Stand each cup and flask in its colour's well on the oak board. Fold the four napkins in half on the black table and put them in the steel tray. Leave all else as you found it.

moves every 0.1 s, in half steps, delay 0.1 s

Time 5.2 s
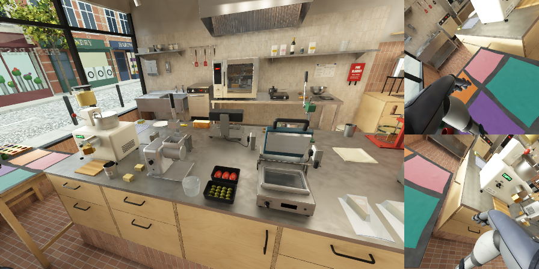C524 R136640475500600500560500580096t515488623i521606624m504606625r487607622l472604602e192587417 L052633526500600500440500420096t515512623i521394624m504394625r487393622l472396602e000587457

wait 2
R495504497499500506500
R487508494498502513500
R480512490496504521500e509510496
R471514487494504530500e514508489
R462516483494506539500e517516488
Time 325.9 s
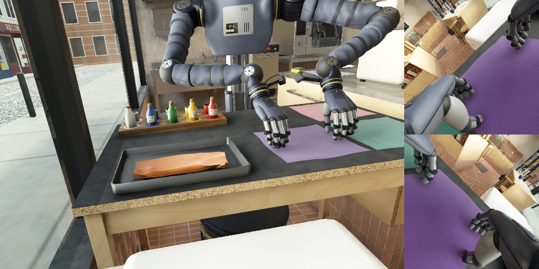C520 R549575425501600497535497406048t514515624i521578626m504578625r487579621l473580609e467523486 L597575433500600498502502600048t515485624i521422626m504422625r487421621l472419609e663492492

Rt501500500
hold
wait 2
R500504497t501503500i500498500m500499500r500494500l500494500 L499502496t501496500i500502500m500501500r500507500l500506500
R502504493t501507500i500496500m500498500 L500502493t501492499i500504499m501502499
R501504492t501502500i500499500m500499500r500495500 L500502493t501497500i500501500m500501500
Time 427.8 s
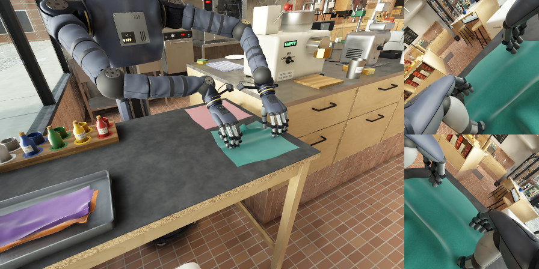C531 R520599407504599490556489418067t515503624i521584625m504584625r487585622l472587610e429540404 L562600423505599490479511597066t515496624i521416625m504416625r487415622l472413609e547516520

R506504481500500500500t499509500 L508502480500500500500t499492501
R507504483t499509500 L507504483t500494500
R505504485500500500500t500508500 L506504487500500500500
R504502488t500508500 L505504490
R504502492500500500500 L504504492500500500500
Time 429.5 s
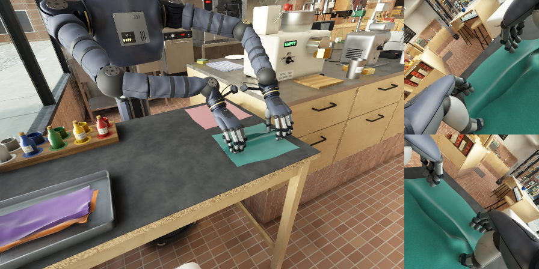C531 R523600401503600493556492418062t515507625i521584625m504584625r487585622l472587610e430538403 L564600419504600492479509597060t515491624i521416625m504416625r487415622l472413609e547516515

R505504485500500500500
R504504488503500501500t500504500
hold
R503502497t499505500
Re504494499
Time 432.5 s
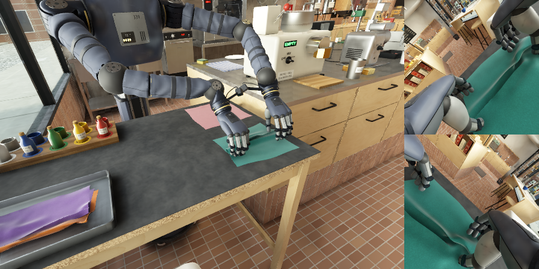C531 R526600394503600494556493418042t515505624i521562625m504563625r488560622l472562609e432536403 L564600419504600491479509597061t515492624i521416625m504416625r487415622l472413609e547516516

R501504496t500508500i500501500m500499500r500503499l500503500 Lt499503500
Ri500499499m500501500r500501500l500502500 Lt499502500
Rt500510500i500496499m500499500r500496500l500496500
Rt500510500i500501500r500501500l500501500 Lt500501500
Rt500508500i500501500m500500501r500499500l501499500
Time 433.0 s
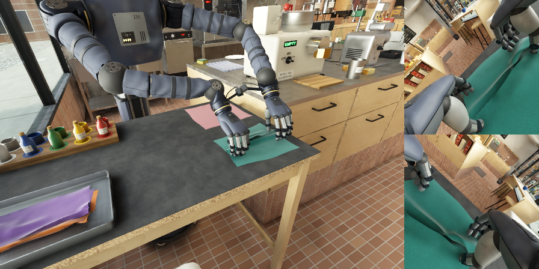C531 R526600393503600493556493418035t515511624i521560625m504562625r487559621l472561609e432536404 L564600419504600491479509597062t514493624i521416625m504416625r487415622l472413609e547516516

Rt500511499i500498500m500499500r500497500l501497500 Lt500500501
Rt500507500i500501500m500500501r500501500l500499500
Rt500514500r500504500l500504500
Rt500506500i500500501m500499500r500501500l500501500 Lt500499500
Rt501511499i500496500m500497499r500495500l500496500
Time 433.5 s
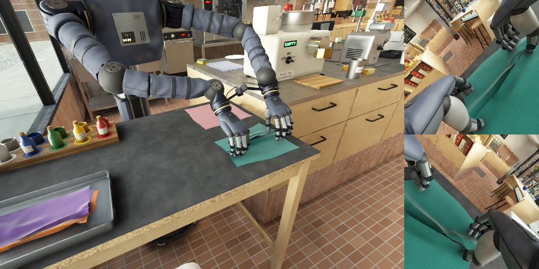C531 R526600393503600493556493418027t515520625i521562625m504562626r487562622l472563609e432536404 L564600419504600491479509597061t515492625i521416625m504416625r487415622l472413609e547516516

Rt500505499i500501500m500499499r500501500l500501500
Rt500509499i500499499m500498499r500496500l500497500
Rt500512498i500497499m500498499l500497500
Rt501512498m500497500
Rt501509498i500496499r500498500 Lt501499500
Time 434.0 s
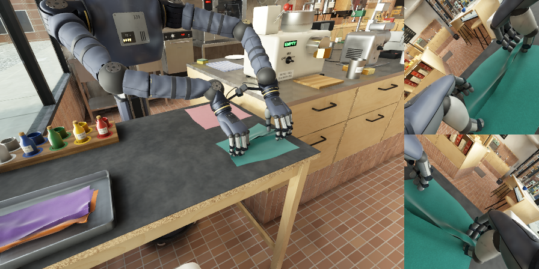C531 R526600393503600493556493418011t515532623i521557624m504558624r487556622l472558610e432536404 L564600419504600491479509597061t515492625i521416625m504416625r487415622l472413609e547516516

Rt500506499i500497499m500497500r500498500l500498500
Rt500502500i500498500r500498500l500498500 Lt501498500
Rt500499501i500500501m500499500r500498500l500498500
Rt500498501m500499500r500498500l500498500
R500500500r500498500 L500502500i500501500r500502500l500502500
R499494498t500498500i500502500m500501500r500502500l500502500 L499496504t500494500i500503500m500501500r500506500l500506500
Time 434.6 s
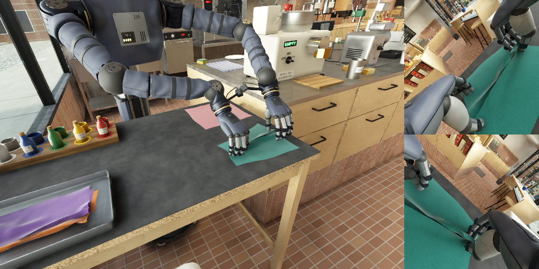C531 R526600393503600493556492418006t516534623i521555625m504556625r487553622l472554610e432536404 L564600419504600492479509597061t515491624i521416625m504416625r487415622l473414610e547516516

R497488499497500499500t499497501i500505501m500505501r500508500l500506500 L496490508t500492500i500504500m500502500
R496484501495500498500t499493501i500511501m500511501r500513500l501512500 L495482510t500491499i500505500m500504500r500505500l500504500
R496482506t500496501i500507500m500507500r500509500 L491480512t500502500i500499500m500501500r500497500l500496500
R496478506497500499500t500493500i500509500m500509500r500510500l500508500 L491478510497500499500t500505500
R496476506495500498500t500498500i500503500m500503500r500504500l500505500 L491478512i500498500r500497500l500497500
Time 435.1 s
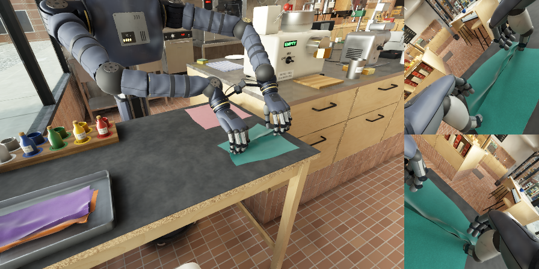C531 R525596394504599490556489418023t515528624i521566625m504566625r487566622l473567610e431535401 L562595421505599490479510597054t515487624i521418625m504418625r487418622l472415610e548514521

R493478509495500498500t500493500i500506500m500506500r500507500l500508500 L490480514t500502500
R491482512495500498500t500497500i500502500m500502500r500503500l500505500 L489482517i500501500m500501500l500501500
R489488512493500498500t500494500i500506500m500506500r500506500l500507500e497494492 L485488518497500499500
R488492515490500497500t500497500i500503500m500503500r500503500l500503500 L484496521t500499500m501500500r500501500l500501500
R486498515492500496500t500494500i500506500m500506500r500506500l500506499 L485502522498500501500m500501500
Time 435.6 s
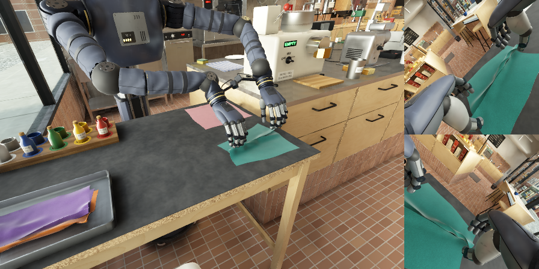C531 R523591396507598483556482419038t515521624i521573625m504574625r487574622l472576610e429535399 L559591426506599489479512597055t515489624i521419625m504418625r487418622l472416610e548513527

R487504517492500496500t500497500i500503500m500503500r500503500l500503499 L485508522498500501500m500500501r500501500l500501500
R488510515492500496500t500494500i500506500m500506500r500506500l500505500 L486512520t500495500i500503500m500501500r500501500
R490514514493500498500 L485516518t500499500i500501500
R491518510496500499500 L490518514497500499500
R494518508497500499500l500501500 L493520509
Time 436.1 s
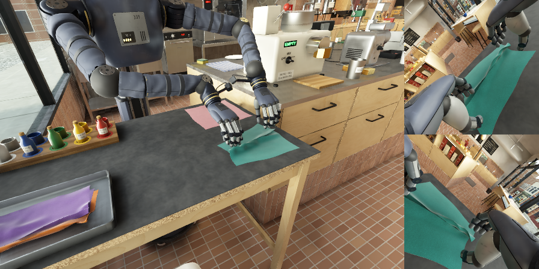C531 R520594400510597477555476420051t515514624i521580625m504580625r487581622l472582609e427538400 L555595431506599487479514597052t515486624i521420625m504419625r487419622l472417610e546515533

R497518503497500499500 L496520506
R499518503 L498516501
R500514500 L500514500
R500510500 L500510500
R499506498 L500506500
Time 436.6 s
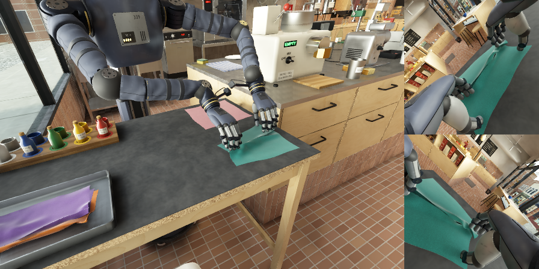C531 R520598400510597476555474421052t515514624i521580625m504581625r487581622l472583609e427540402 L555599432506599487479514597052t515487624i521420625m504419625r487419622l472417610e546518532

R498504501 L500504500
R497504503
R494504508
R494504513503500501500t500497500
R493504517 L500504500
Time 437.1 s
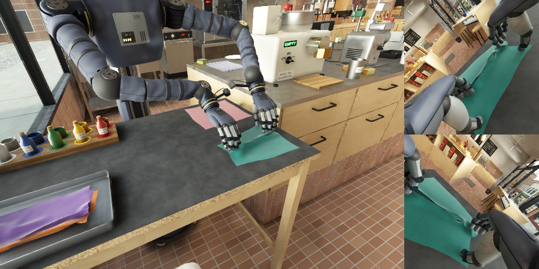C531 R519598402510597477555475420049t515517624i521580625m504581625r487581622l472583609e427540402 L555599432506599487479514597053t515487624i521420625m504419625r487419622l472417610e546518532

R492502520503500501500t500495501
R492502520503500501500t500494501
R490504520503500501500t501494501e494516508 Lt500499500
R489504523503500501500t501493500e491520512
R490504525503500501500 L499504504
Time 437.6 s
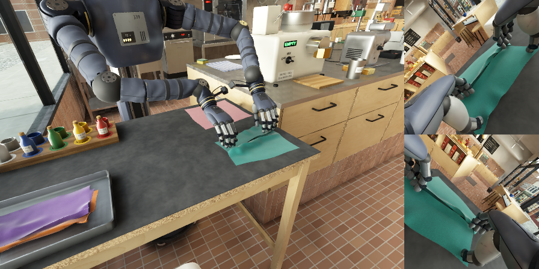C531 R516598407509597479555477420049t515516625i521580625m504581625r487581622l472583609e425543403 L555599432506599487479514597053t515487624i521420625m504419625r487419622l472417610e546518532

R490504527503500501500t501492500 L498504507
R490504527505500502500t501492500 L496504514
R488504527t501492500 L497504520t501501501
R488504527503500501500t501492500 L498504524t501503501
R489504529503500501500 L496502525t501505501
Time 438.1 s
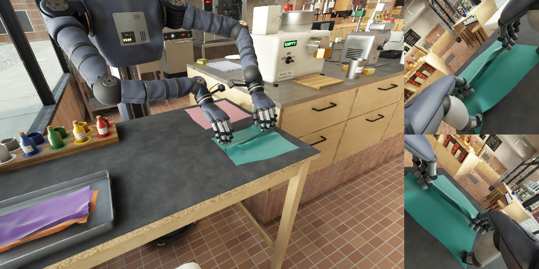C531 R513599414508598482555480419051t515514624i521580625m504581625r487581622l472583609e425545405 L554599435506599487479514597048t515482624i521420625m504419625r487419622l472417610e545517536

R489504529503500501500 L495504523t500506500
R488504527503500501500 L497504522t500506500
R488504526503500501500 L495504523t500507500
R490504525503500501500 L495504523t500507500
R492504524503500501500 L497504522t500507500
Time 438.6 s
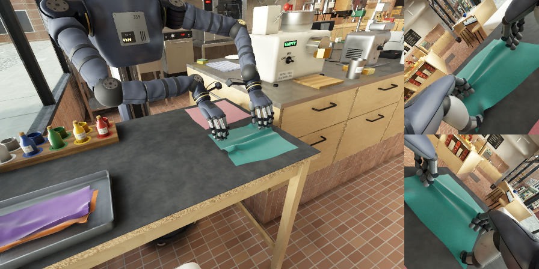C531 R510599421507598484555483419052t515513624i521580625m504581625r487581622l472583609e424547407 L553599441506599487479514597050t515485624i521420625m504419625r487419622l472417610e544516540

R492504524503500501500e503502503 L498504520
R493504522503500501500 L498504518t500506500
R491504518503500501500 L498504518
R493504517503500501500t500493501 L497504516t499506500
R495504515 L498504513
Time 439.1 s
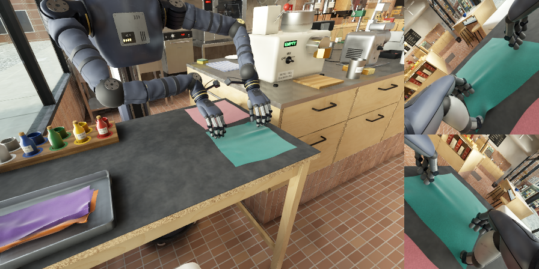C531 R508599426506599487555486418052t515513624i521580625m504581625r487581622l472583609e424548407 L552599445506599487479514597052t515487624i521420625m504419625r487419622l472417610e544515544

R496504512 L499504509
hold
hold
hold
R501500502 L501498502500502500500
R500494500500502500500t501492500 L501492502500504500500
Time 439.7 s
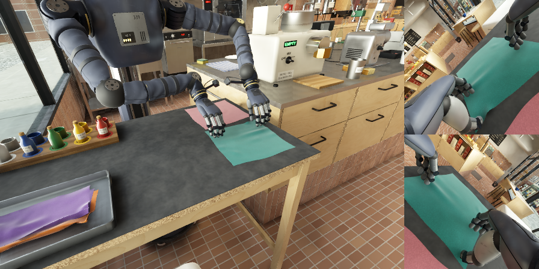C531 R508599427506599487555486418052t515514625i521580625m504581625r487581622l472583609e424548408 L552599445506599487479514597053t515487624i521420625m504419625r487419622l472417610e544515544

R499488498500504500500t501494499 L502486499500504500500t500502500
R501484496500504500500t500501499 L501484496500504500500t501496500
R503484490500504500500t499505500 L500484489e507484489
R504488486t499504500m500499500r500499500l500499500 L503490484502502499500t500496500m500501500l500501500e509486482
R505494479503502501500t500503500i500498500 L509494478503502501500t500496500i500503500e507496478
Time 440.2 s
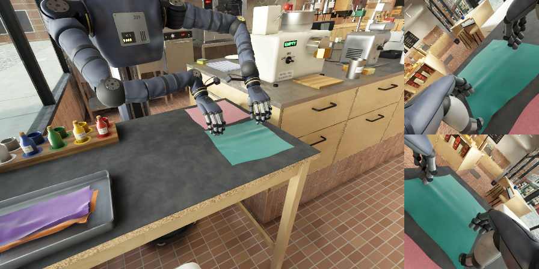C531 R508596425505599487553486416055t515510625i521580625m504581625r487581622l472583609e425547407 L552596444505599487482514597054t515488624i521420625m504419625r487419622l472417610e545511542

R509498471t500506500i500495500m500497500 L511500471t500498500i500501500r500501500e507502472
R511500464503500501500t500502500i500499500m500499500 L515500463504500501500t500496500i500502500m500501500e509504459
R511502460504498501500t500506500i500497500m500498500r500499500 L516500456505500502500t500499500m499500500r500501500l500501500e511498452
R513502457504500501500t500501500i500502500m500501500 L516500454505500502500i500499500m500501500r500501500e509500448
R513500457505500502500i500501500m500501500l500499500 L518500455504500501500i500499500
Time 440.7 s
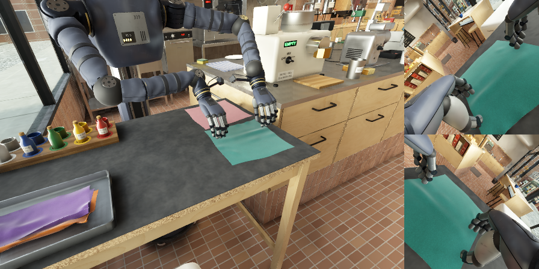C531 R511596416504599490553490416046t515516625i521577626m504578625r487580622l472582609e424545404 L556596435503600491483510598048t515484624i521422625m504420625r487420622l472419610e548512531

R513500464505500502500m500501500 L516502462504500501500
R511502471 L512502468
R505504479502500499500 L507502476502500499500i500501500
R504504486502500499500 L505504483
R501508491 L504508492
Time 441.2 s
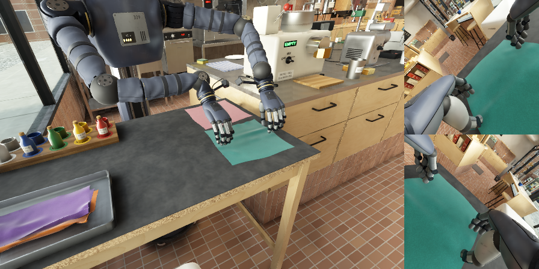C531 R514596408502600494553493415048t515516625i521578626m504579625r487579622l472581609e424544402 L560596426503600494483506598049t515485624i521421625m504421625r487420622l472419610e548512522

R501510496 L501512497500500500500
R499512498 L502512499
R500512500 L500510500
R501510502 L500508500
R501506502 L500506500
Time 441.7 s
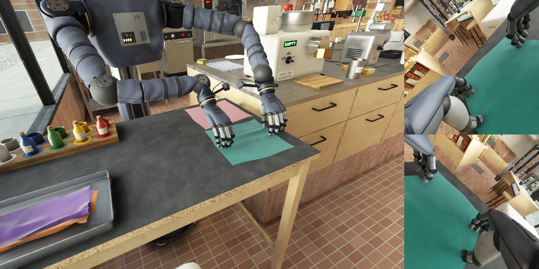C531 R514599407502600494553494415048t515515625i521578626m504579625r487579622l472581609e424545403 L560599425503600494483506598048t515485624i521422625m504421625r487420622l472419610e548514521

R498506501 L500506500
L500506500
hold
R499506498t500499500
hold
R500504500
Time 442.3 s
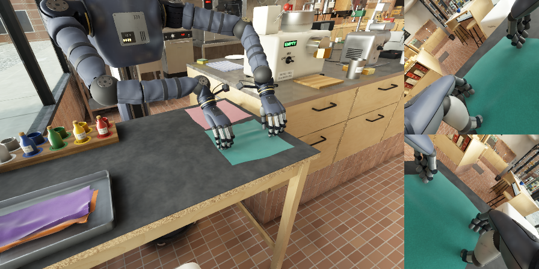C531 R514600408502600494553494415048t515516624i521578626m504579625r487579622l472581609e424545403 L560600425503600494483506598048t515485624i521422625m504421625r487420622l472419610e548514520

Rt499498500
hold
Rt500499500i500499500r500497500l500497500 Lt500498500i500502500m500503500r500503500l500502499
R501504496t500504500i500497500m500499500r500494500l500494500 L501506497501500502500t500496500m500501500r500506500l500506499
R502504493501500502500t500503500i500496500m500497500r500497500l500498500e503494497 L501506496t500497500i500503500m500503500r500503500l500501500
Ri500499500m500499500r500496500l500497500e502492495 L502506493i500501500m500501500r500505500l500504500
R504504492500500500500t500507499i500497499m500498499r500497500l501497500 L502506493500500500500t501492500i500503500m500501500
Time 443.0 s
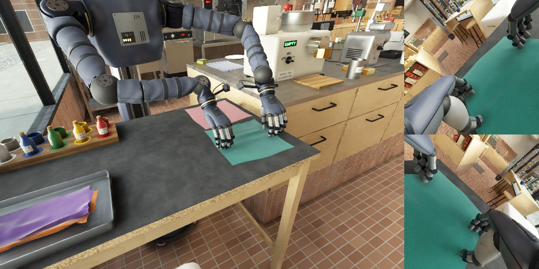C531 R514600407502600495553494415045t515516624i521575626m504577625r487575622l472577609e424544403 L560600424502600495482506598047t515486624i521425625m504424625r487425622l472423609e548514519

R504504492t500501500i500499500m500499500r500497500 L502506493t500498500i500501500l500504500
R503504490t500505500i500497500r500497500l500497500 L504506492500500500500t501493500i500502500m500501500r500502500l500503500
Rt500503500m500498500r500499500l500499500 Lt501490499i500504500m500503500r500503500l500503500
R502504493t500506500i500495500m500495500r500497500l500497500 L504506494t501491499i500503500r500502500
R503504490 L504504492t500489499i500503500m500502500r500502500
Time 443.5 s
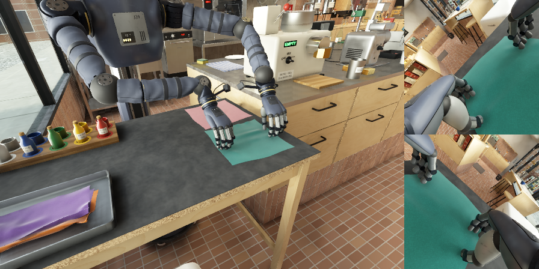C531 R514600406502600495553495415041t515517625i521571625m504574625r487570622l472572609e424544402 L560600424502600496482504598041t515483624i521429625m504426625r487430622l472429609e548514518

R503504490t500501500i500495500m500495500r500496500l500496500 L503504490i500502500m500502500r500502500l500502500
R503504490m500495500 Lt500491499i500504499m500503500r500503500l500503500
R503504490i500496500m500495500r500497500l500497500 L502504493t500493499i500502499
R501504491m500495500l500498500 L502504493t500493499i500503500m500503500r500503500l500503500
R501504491t500508499m500501500r500496500l500496500 L502504493t501493499i500502500
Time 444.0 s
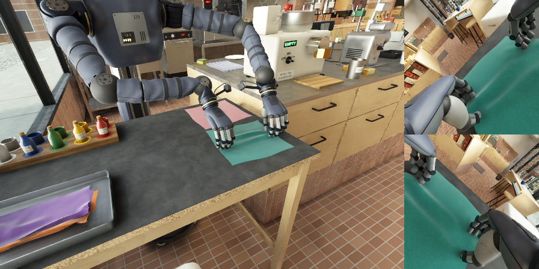C531 R515600405502600495553495415036t515514625i521565625m504566625r487566622l472568609e424543402 L561600422502600495482505598030t515477624i521433625m504430625r487434622l472432609e548514517

R501504491t500513498i500497499m500500499r500496500l500496500 L502504493t501493499i500503500m500502500
R503504490t500505500i500499500m500499500r500496500l500496500 L504504492t500493499i500503499m500503499r500502500l500502500
R502504493t500506500i500498500m500497500r500496500l500496500 Lr500502500
Rt500508499i500496499m500496500 L501502496i500502500m500502500r500502500l500502500
Rt500510499i500495499m500496500r500497500l500497500 Lt500495499
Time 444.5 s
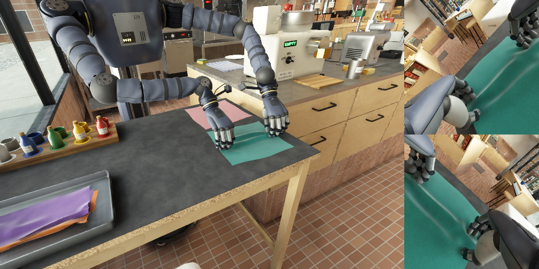C531 R515600404502600495553495415027t515520624i521561625m504564625r487559622l472561609e424543402 L561600421502600495482505598020t515471623i521437624m504434624r487437622l472435609e548514516

Rt500510498i500496499r500497500l500497500 Li500502500m500501500r500502500l501502500
Ri500497500m500497500 Lt501496500m500502500
Rt501507499i500497500m500497499r500497500l500497500 Li500502500r500502500l500502500
Ri500497500 Lt500497500i500502500m500502500r500502500l500502500
Rt500505500i500497500m500498500r500497500l500498500 Lt500497499i500502500m500502500r500502500l500502500
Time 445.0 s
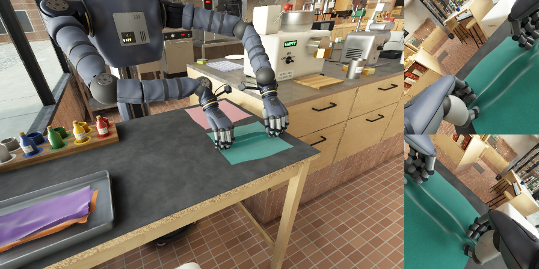C531 R515600404502600495553495415013t516530623i521556624m504559624r487555622l472557609e424543402 L561601421502600495482505598014t516466623i521439624m504436625r487440622l472438609e548515516

Rt500504499m500498500l501498500 Lt500497500i500502500m500503500r500502500l500503500
Rt500505499i500497499m500497500r500497500l501497500 Lt500498500i500502500r500502500
Rt500503500i500498500l500497500 Lt500498500i500502500r500502500
Rt500500501r500498499 Lt500497500i500503500m500502500r500502500l500502500
Rr500498499l500498500 Lt500499500i500502500r500502500
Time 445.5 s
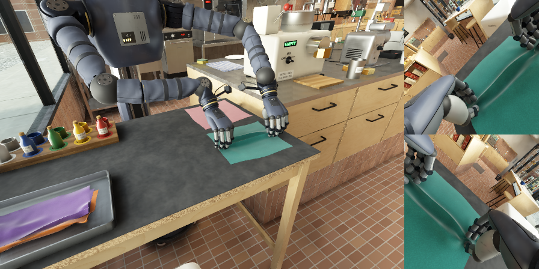C531 R515600404502600495553494415007t516533623i521553624m504556624r487551621l472553610e424543402 L561601421502600495482505598007t516463623i521443624m504440625r487443622l472441609e548515516

Rm500499501r500498500l500498500 Lt500501500i500501500r500502500l500502500
Rr500498500 Lm500501500r500503500l500502500
Rt500499501i500500501l500498500 Lr500502500
Ri500499501m500499500r500498500 Lt499502501i500499500
Rm500498500
Ri500498500m500498500r500498500l500498500 Lt499503501i500499501
Rt499500500i500498500m500498500
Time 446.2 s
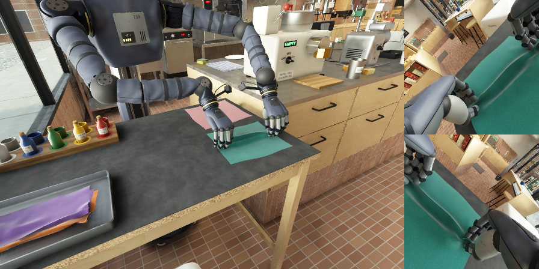C531 R515600404502600495553494415005t516533624i521552626m504554625r487548622l472550610e424543402 L561600421502600495482505598008t515464623i521442624m504441625r487446622l472444609e548515516

Rm500498500 Ll500501500
Rt499501500i500498499 Lt500502501r500501500
Ri500498499
Rt500504499i500497499m500498499 Lt500499500i500502499m500501500
Rt500508498i499495499m500497499 L502502499t500495499i500504499m500502500
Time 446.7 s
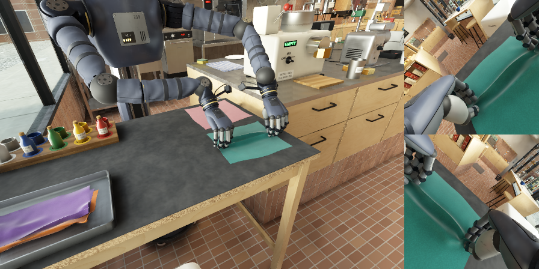C531 R515600404502600495553494415003t515533624i521551625m504552625r487547621l472549610e424543402 L561600421502600495482505598008t515464624i521443625m504441625r487447622l472445609e548515516

R501502497t501510497i499494498 L501502497t501492498i500505499m500503500
Ri499494498m500497499 Li500504499l500501500
Rt501509498i500494498m500497499 Lt500494498i500504499m500502499r500501500l500502500
L500500500m500502500r500502500
Ri499493498 Lm500502500
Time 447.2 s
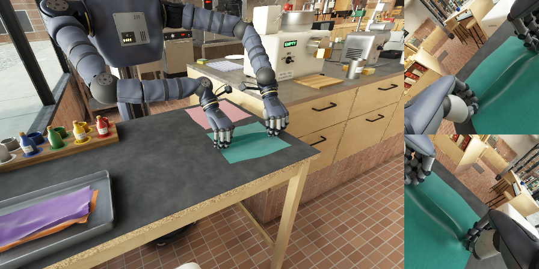C531 R515600403502600494553494415000t515536624i521550626m504551625r487547621l472549610e424543402 L561601421502600495482505598000t516460623i521446625m504445624r487448622l472446609e548515516

R499500503t501509497m500496498 L500498500
Ri499492497 L500496500t500495499i500504499r500501500l501501500
R500496500 L500494500
R500492500 L500492500
R500490500 L499490498t500494498i499505498m500502499r500501500l500501500
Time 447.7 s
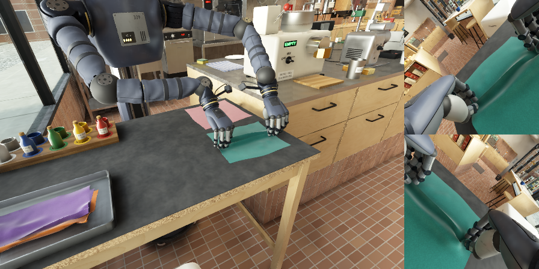C531 R515599404502600495553494415000t515536624i521550626m503550625r487547621l472549610e424543402 L561600421502600495482505598000t516460623i521446625m504445625r487449622l473448609e548514516

R500490500 L499490498
R500490500 L500490500
R500488500 L500490500
R500488500 L500490500
R500490500 L498488501
